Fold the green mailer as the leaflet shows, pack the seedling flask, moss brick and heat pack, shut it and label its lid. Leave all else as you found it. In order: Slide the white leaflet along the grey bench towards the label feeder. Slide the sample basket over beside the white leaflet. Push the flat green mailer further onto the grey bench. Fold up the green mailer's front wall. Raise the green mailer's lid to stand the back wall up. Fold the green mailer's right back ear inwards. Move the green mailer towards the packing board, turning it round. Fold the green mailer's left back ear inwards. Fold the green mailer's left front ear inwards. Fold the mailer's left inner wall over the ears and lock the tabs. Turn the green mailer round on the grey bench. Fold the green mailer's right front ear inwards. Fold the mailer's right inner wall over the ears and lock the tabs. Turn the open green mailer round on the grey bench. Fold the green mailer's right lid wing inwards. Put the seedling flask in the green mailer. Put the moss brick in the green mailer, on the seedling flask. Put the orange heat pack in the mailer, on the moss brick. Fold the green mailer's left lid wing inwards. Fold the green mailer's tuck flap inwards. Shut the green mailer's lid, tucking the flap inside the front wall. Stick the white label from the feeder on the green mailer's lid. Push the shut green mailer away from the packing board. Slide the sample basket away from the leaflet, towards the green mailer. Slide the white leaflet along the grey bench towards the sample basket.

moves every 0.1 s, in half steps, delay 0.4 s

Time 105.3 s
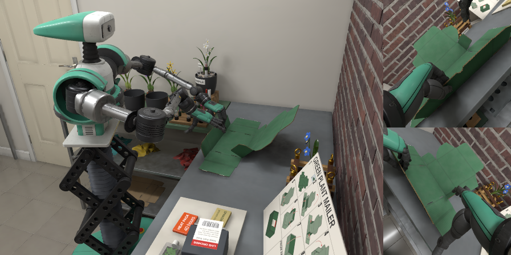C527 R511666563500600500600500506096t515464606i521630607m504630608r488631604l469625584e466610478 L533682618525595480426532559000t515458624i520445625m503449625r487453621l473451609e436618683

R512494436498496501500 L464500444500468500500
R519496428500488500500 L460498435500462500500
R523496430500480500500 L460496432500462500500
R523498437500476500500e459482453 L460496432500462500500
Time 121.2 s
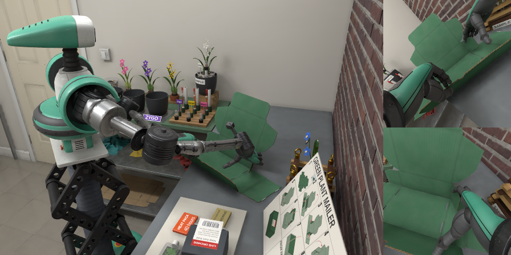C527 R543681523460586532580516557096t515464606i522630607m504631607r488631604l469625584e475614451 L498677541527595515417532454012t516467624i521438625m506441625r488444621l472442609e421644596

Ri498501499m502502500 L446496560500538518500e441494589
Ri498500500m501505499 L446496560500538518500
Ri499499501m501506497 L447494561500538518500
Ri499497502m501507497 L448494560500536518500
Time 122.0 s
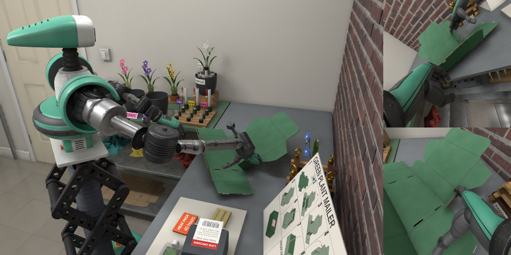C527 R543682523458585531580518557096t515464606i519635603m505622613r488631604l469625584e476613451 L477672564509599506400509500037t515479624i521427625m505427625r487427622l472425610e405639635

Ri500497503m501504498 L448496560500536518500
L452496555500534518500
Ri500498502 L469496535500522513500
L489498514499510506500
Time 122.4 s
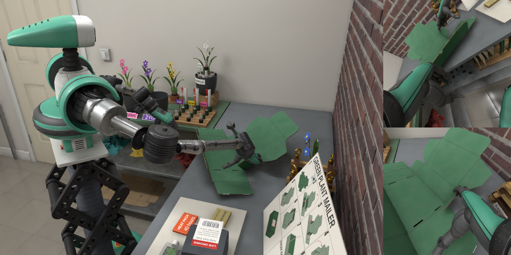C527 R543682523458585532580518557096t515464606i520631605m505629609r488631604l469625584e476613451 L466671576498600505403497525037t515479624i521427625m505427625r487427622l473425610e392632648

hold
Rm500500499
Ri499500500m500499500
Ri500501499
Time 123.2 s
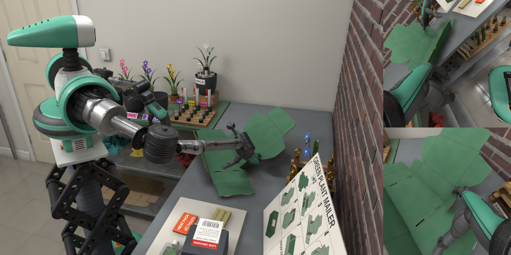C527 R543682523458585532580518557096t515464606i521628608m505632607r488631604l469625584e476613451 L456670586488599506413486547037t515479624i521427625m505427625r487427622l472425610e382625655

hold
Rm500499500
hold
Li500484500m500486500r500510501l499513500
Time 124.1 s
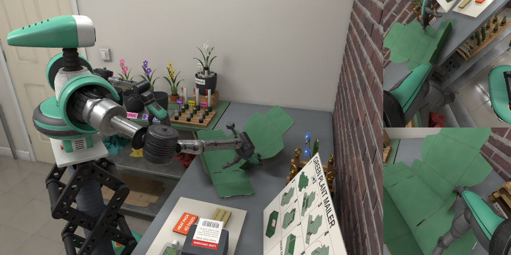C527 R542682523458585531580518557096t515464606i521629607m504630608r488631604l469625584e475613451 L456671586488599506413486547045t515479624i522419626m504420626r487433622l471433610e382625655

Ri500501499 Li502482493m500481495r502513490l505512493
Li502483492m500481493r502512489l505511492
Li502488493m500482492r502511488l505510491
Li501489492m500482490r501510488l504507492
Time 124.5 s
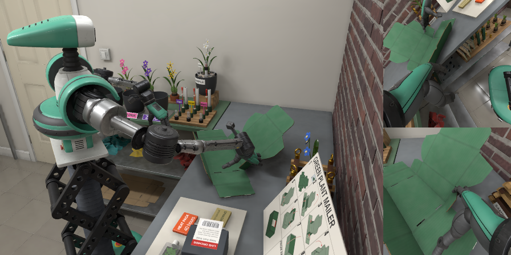C527 R542682523458585531580518557096t515464606i521629607m504630608r488631604l469625584e475613451 L456671586488599506413486547069t515479624i523396623m504395626r489455611l477452604e382625655

Ri500500501 Li501489492m500485491r500506490l503505493
Li501488490m500489493r500503492l503503494
Li501489490m500493495r500501494l503501495
Li501491491m500494496r500500494l503501495
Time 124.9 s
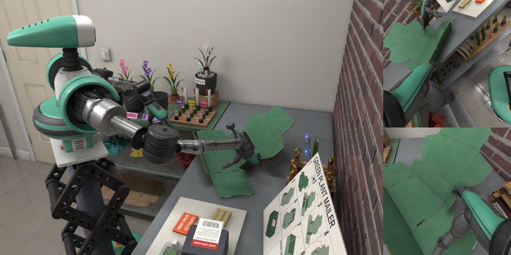C527 R542682523458585531580518557096t515464606i521630606m504630608r488631604l469625584e475613451 L456671586488599506413486547091t515479624i525376615m504371618r492470597l481466595e382625655

Li501494492m500495497r500499495l503501495
L515494496499496496500i496531520m500544517r496470529l494469521
L540484488497486484500i494554526m500552518r495453538l491454524
L560476482495480478500i495551521m500543511
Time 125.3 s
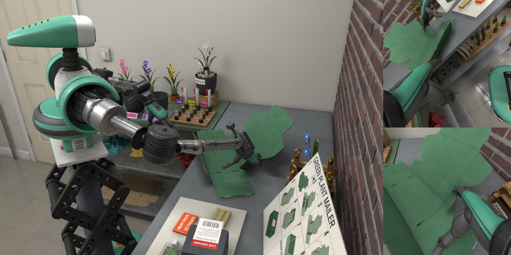C527 R542682523458585531580518557096t515464606i521630607m504630608r488631604l469625584e475613451 L456671586488599506413486547096t515479624i526361602m504356609r492475587l481470587e382625655

L569476480494478474500i498531506l497480503e531512485
L570480479494478474500i500516501m500509500r500493501e533514483
L570486479494476474500i500513500m500512500
L568496478493476475500i500505500m500512500
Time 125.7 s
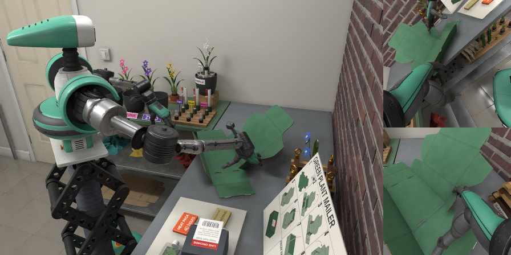C527 R542682523458585531580518557096t515464606i521630607m504630608r488631604l469625584e475613451 L460669585492600505410490543075t515479624i523387619m504390624r489450613l475445606e383626654

L568506478493476472500i500505500m500512500
L568516478493478472500i500503500m500512500
L568526478494478474500t500492499i500506500m500501500r500499500l500499500
L568532478494476474500t500500501i500501500m500501500r501500500l501500500
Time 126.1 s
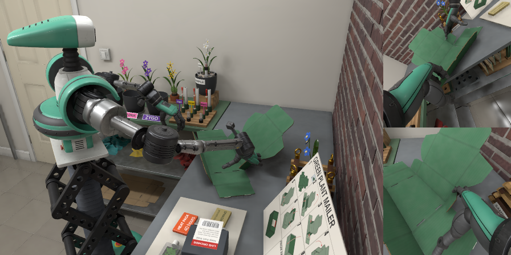C527 R542682523458585531580518557096t515464606i521630607m504630608r488631604l469625584e475613451 L476665581511599501404510526046t515479624i521424625m504413625r487427622l472425609e390629651

L568534476494476474500t500501500m500501500r500501500l501500500
L553528480495482478500t501489498i500507499m500507499r500501500l500501500
L528514490t500502500i500500501m500504500
Li500499500
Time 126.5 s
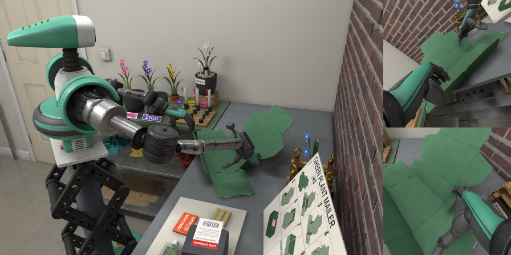C527 R542682523458585531580518557096t515464606i521630607m504630608r488631604l469625584e475613451 L491669577528596499405528510035t515476624i521428625m504423625r487426622l472425609e395637643

hold
Ll500499500
Lt500501500i500499500
Lt500499500i500501500m500501500r500501500l500501500
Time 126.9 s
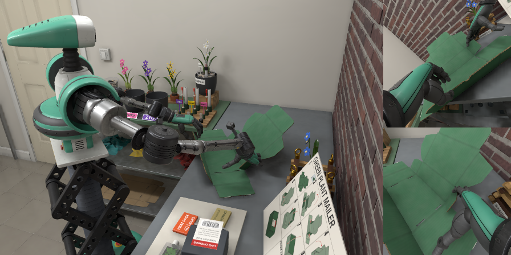C527 R543682523458585531580518557096t515464606i521630607m504630608r488631604l469625584e475613451 L500673574539592500408539500030t515474624i521430626m504427625r488427622l472425609e398645635

L503510500t500495500i500504500m500505500r500505500l500505500e503498500
L508524501500498497500e502502496
L513532503t500496500i500504500m500505500r500505500l500505500e501508492
L513534500t500496500i500504500m500505500r500505500l500505500
L513534503i500504500m500505500r500505500l500505500
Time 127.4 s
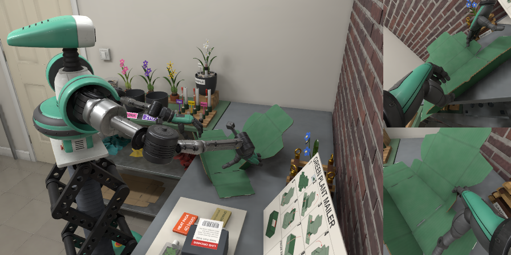C527 R542682523458585531580518557096t515464606i521630607m504630608r488631604l469625584e475613451 L500673574540592500408540500035t515479624i521428625m504428625r488428622l472426609e398645635

R500498500 L513534503t500496500i500504500m500505500r500505500l500505500
L508526501t500496500i500504500m500505500r500505500l500505500
Lt500496500i500504500m500505500r500505500l500505500
Lt500496500i500504500m500505500r500505500l500505500
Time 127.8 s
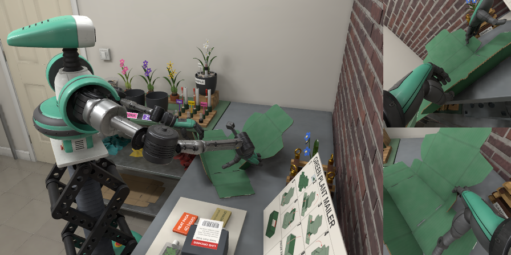C527 R542682523458585531580518557096t515464606i521630607m504630608r488631604l469625584e475613451 L503679574541591501409541499024t515473624i521434625m504435625r488435622l472433609e399646633

Lt500496500i500504500m500505500r500505500l500505500
Lt500496500i500505500m500505500r500505500l501505500
Lt500496500i500505500m500505500r500505500l501505500
Lt500496500i500505500m500505500r500504500l500504500
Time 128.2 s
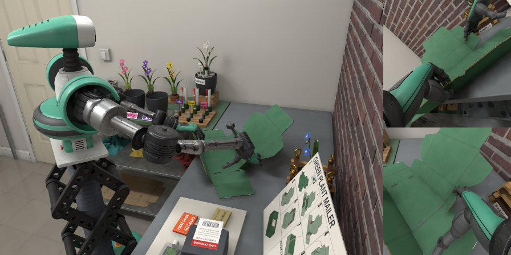C527 R542682523458585531580518557096t515464606i521630607m504630608r488631604l469625584e475613451 L504684574541591500409541499013t515468624i521439625m504441625r488441622l472439609e399648631

Lt500495500i500505500l500503500
Lt500498500m500501500r500503500l500503500
Lt502481492i499509496m500504497r500504500l500503500
Lt504466482i499516491m500509494r500503500
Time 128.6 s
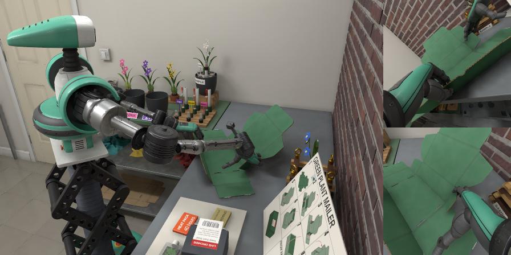C527 R542682523458585531580518557096t515464606i521630607m504630608r488631604l469625584e475613451 L504684574541591500409541499003t515464624i521445625m504447625r487447622l473445609e399648631

Lt506460475i498521488m501512493
Lt505462477r502507496
Lt503462477i494522488m501512494r502508496l500502500
Li496523488m498513493
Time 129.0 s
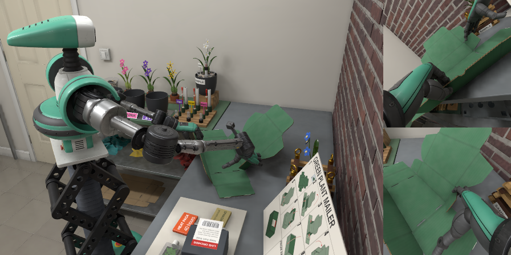C527 R542682523458585531580518557096t515464606i521630607m504630608r488631604l469625584e475613451 L504684574541591500409541499000t516461624i521447625m504449625r487451622l472449609e399648631

Lr501507496
hold
L501498502
hold
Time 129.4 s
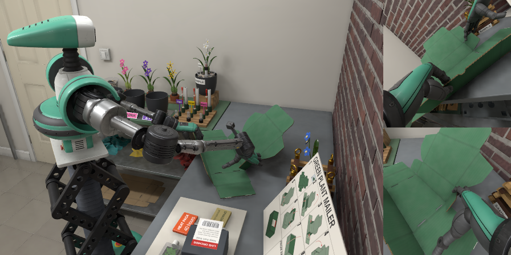C527 R542682523458585531580518557096t515464606i521630607m504630608r488631604l469625584e475613451 L504684574541591501409541499000t518459623i522447625m509449625r488451622l472450609e399648631

hold
hold
R500498500 L491496474499490498500r501505498
L481496446499480498500
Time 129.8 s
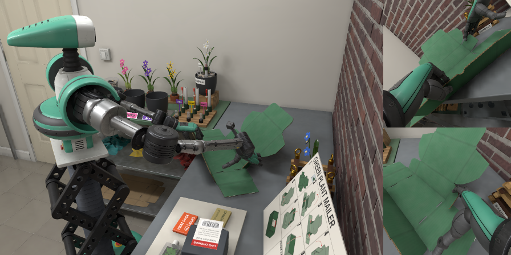C527 R542682523458585531580518557096t515464606i521630607m504630608r488631604l469625584e475613451 L505684574541591500409541499000t516459623i521447625m502450624r488452621l472451609e399647631

R500496500 L479496424500474500500
L481498420501472502500e529528422
R499496498 L485498419500470500500e534522412
Rm500500501 L489498421502468499500t503463478
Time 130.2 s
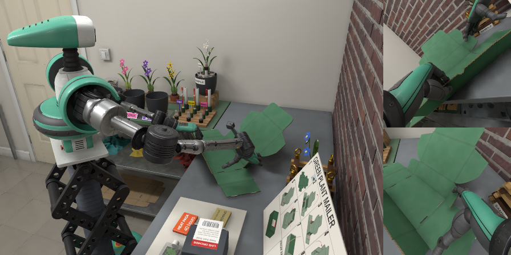C527 R542682523458585531580518557096t515464606i521630607m504630608r488631604l469625584e475613451 L504683571541591501409541496000t516459623i520447625m502450624r488452621l472451609e399648630

R500498500i499500499 L497498420500466500500e539508393
R500498500 L499500420500466500500e549488398
R500498500i499500499m501498501 L502504436500470500500e548474420
R500498500i499500499 L501508458500480500500e538474446
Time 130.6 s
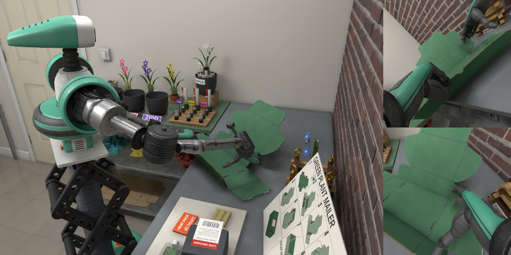C527 R542681523458585531580518557096t515464606i522630607m504631607r488631604l469625584e475613451 L500683556540591510412541478000t516459623i520447625m502450624r488453621l472451609e404654615

Rm502497502 L502506480500490500500t502463478i499524487e521484472
R498498501
Ri498502499m502496503
Rm503495502
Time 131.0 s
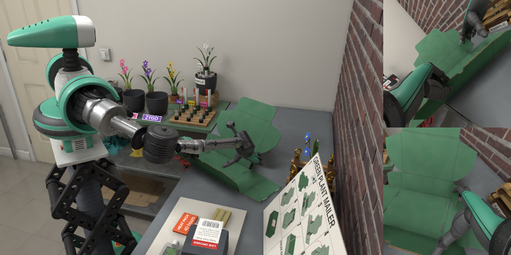C527 R543681523458585531580518557096t515464606i522629607m503632607r488631604l469625584e475613451 L500684543537591518418541461000t516459623i520446625m502451624r488453621l472451609e413653596

Ri498503498m503495502
hold
Rt493503504m503495503
Rt487514511
Rt488524514
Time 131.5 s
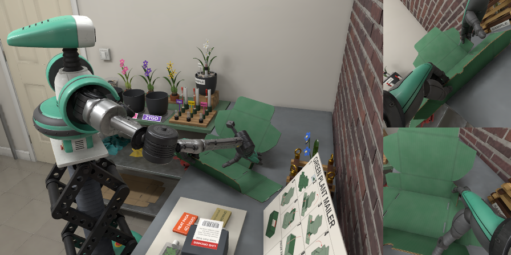C527 R543680523458585531580518557096t515464606i522628608m503632607r488631604l469625584e475613451 L500684541537591519420541457000t516459623i520447625m502451624r488453621l472451609e415651592

Rt491523510 Lt501463478i499525487m503512493
Rt497522506
Rt499516503
Rt500509502 Lm500510495r500503498
Rt500501501
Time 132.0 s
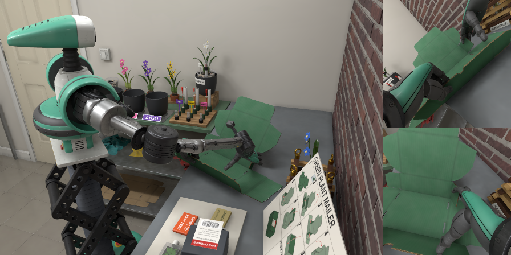C527 R543681523458585531580518557096t503476616i522629608m503632607r488631604l469625584e475613451 L500684541536591519420541457000t516459623i520446625m502450624r488453621l472451609e415651592

hold
Rt500499500
Rt500502500
Rt500503500
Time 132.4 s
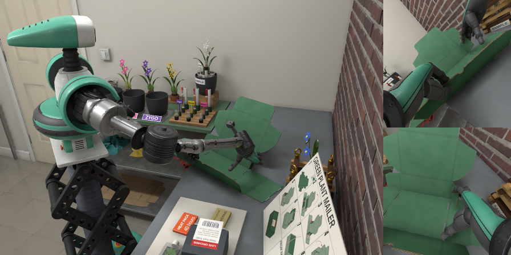C527 R543680523458585531580518557096t500499622i522629608m503632607r488631604l469625584e475613451 L500684541536591519420541457000t516459623i521447625m506450625r488453621l472451609e415651592

hold
hold
R508478494t500500499 L500504500
R519460492t500499499 L500508500
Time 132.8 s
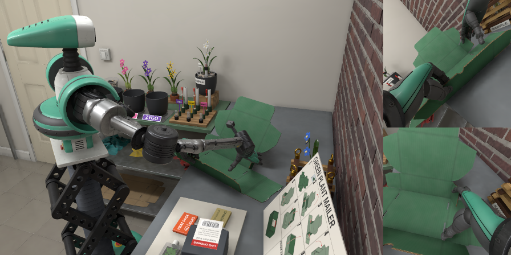C527 R543680523458585531580518557096t500498623i522629608m503632607r488631604l469625584e475613451 L500684541536591519420541457000t516459623i521447625m506450625r487453621l472451609e415651592

R535460508t500498499
R542478530t500495500m503496502 Lt499463478r501503499
R549490548500500503500i498503498m503497501 L501504502
R550496549498502501500t499498500m503499500
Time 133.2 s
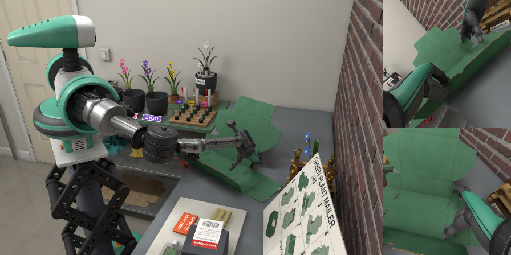C527 R543678522458585531580518557096t500500622i522629608m503632608r488631604l469625584e475613451 L500684541537591519420541457000t516459623i521447625m506450625r487453621l472451609e415651592

R533498535t500503500
Rt500504500i497504497
Ri497503498m502501500
Rt500501500
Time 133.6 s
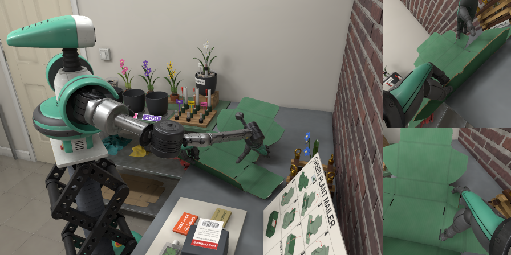C527 R552674528457585531579520557096t500496622i522627608m504629609r488631604l469625584e480613459 L500685540537591519420542457000t516459623i521446625m506450625r488454621l472451609e415651592

Rt500498500i497502498
hold
R499508498503500497500t500499500i497502499
R495522494503496495500t500501500m503500499
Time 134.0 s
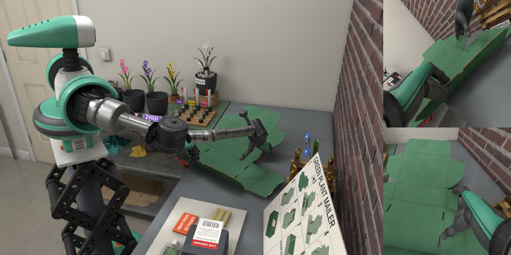C527 R555674531457585531580520557096t500499622i522628608m504629609r488631604l469625584e483614465 L500685540537591520420542457000t516459623i520446625m506450625r488454621l472451609e415651592

R490528490506498492500i498501499
R482526491507500489500
R476524489508504488500i498500499
R471522490510506487500
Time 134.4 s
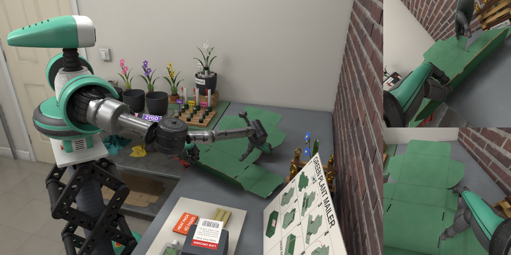C527 R555675531458585532580518557096t500497622i521629608m504630609r488631604l469625584e483614465 L500685540537591519420542457000t516459623i520446625m506450625r488454621l472451609e415651592

R468520490511508486500
R466520489512508483500e466492445
R464522488512508483500i498499501m502498502
R467524488512508483500m502497503
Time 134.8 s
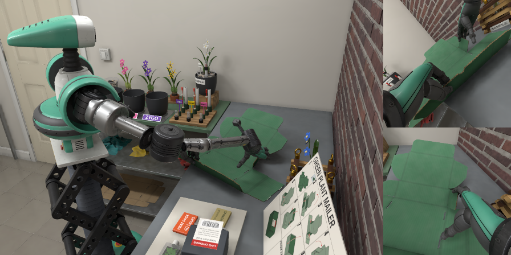C527 R551681529464586536581510558096t500499622i521629607m505630608r488631604l469625584e479617459 L500685540537591519420542457000t516459623i521447625m506450625r488454621l472451609e415651592

R475522492508506488500i498500500m501496502
Rm501495502
Ri498501499
hold
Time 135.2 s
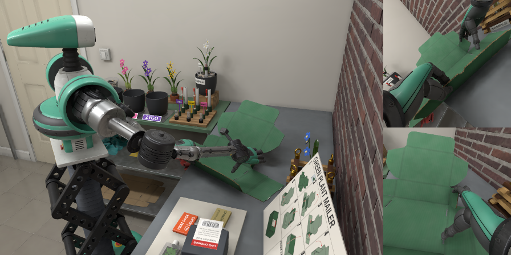C527 R545684527478587545585494553096t500499622i521629607m505633607r488631604l469625584e473616448 L500685540537591519420541457000t516459623i521447625m506450625r488454621l472451609e415651592

Ri499502499
Rm502495503 Lt498463479i498525486m499511494
Re496512501
Re493522501
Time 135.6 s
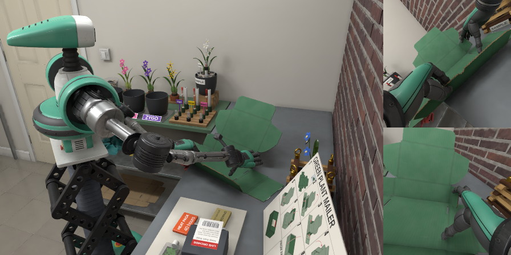C527 R544686527483586548586489550096t500499622i520629608m504632607r488631604l469625584e469616444 L500685540537591519420541457000t516459623i521447625m506450625r488454621l472451609e415651592

Re490528500 Lt499463478m503511494
Re491530502
Re488530502
Re487532503 Lm498510495
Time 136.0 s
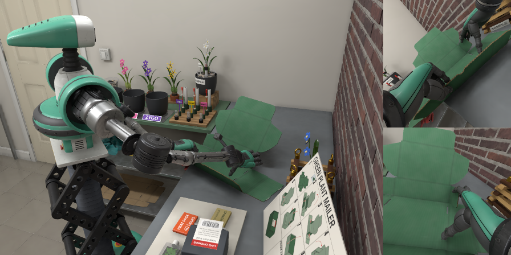C527 R543686527483586548586489550096t500499622i521630607m504632607r488631604l469625584e469617444 L500685540537591519420541457000t516460624i521447625m502451624r488454621l472451609e415651592

Re487536506
Re485538507
Re485540510
R494504502498504501500e483532504 Lm501511494
